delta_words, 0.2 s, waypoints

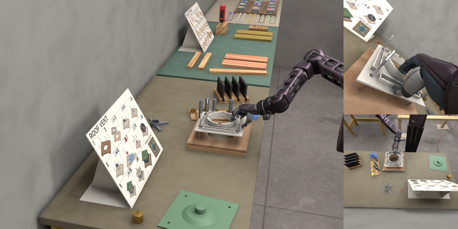R 298 846 1723, -37 91 18, -81 -41 43, 33, tips 11 15 103, 18 62 107, 3 60 107, -8 33 56, -18 33 50. Base. Camera 951, 1 43 90, 100 -2 0

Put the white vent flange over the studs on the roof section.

R down 35 near 1 tipaway 0 close 15t501514497i500494499m500492498r500500499l500500501 B500500500
